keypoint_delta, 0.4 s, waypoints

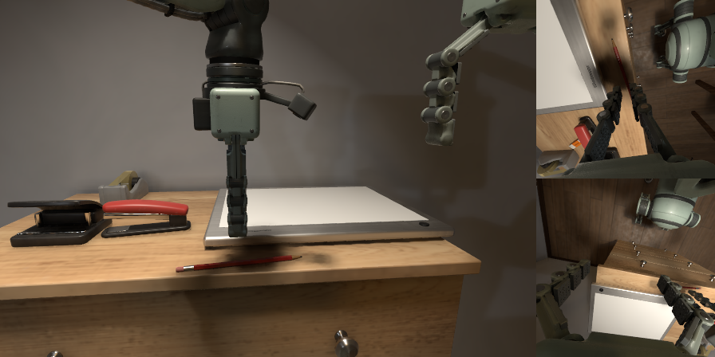R 226 23 268, 0 100 0, -100 0 -9, 116. L -40 126 343, -2 100 8, 11 8 -99, 17. Camera 197, 0 21 98, 100 0 0

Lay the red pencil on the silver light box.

R500500500 L508510503504500502497500501
